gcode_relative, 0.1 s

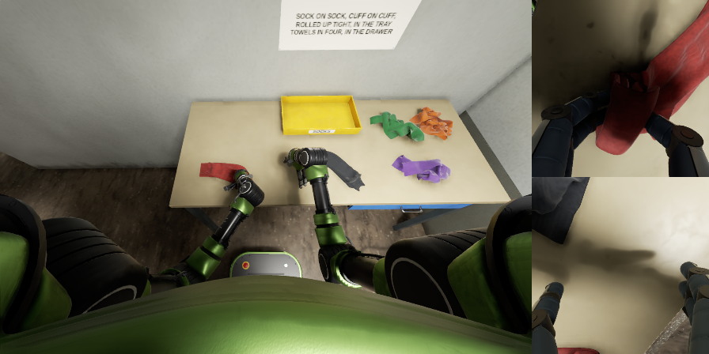R 523 -131 877, 0 0 -100, -86 -51 0, 126, tips 0 -75 145, 12 74 147, -12 74 147. L 483 112 844, 30 14 -94, 85 40 33, 14, tips 0 16 145, 12 -14 146, -12 -15 146. Base. Head 0 63. Camera 96 0 1674, 45 0 -89, 0 -100 0

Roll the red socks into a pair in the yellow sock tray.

T2 G91 G1 X-1.8 Y-0.7 Z0.5 A1.0 B-2.0 C0.0 S11.4
T2 M100 (middle) 0.0 1.0 0.2
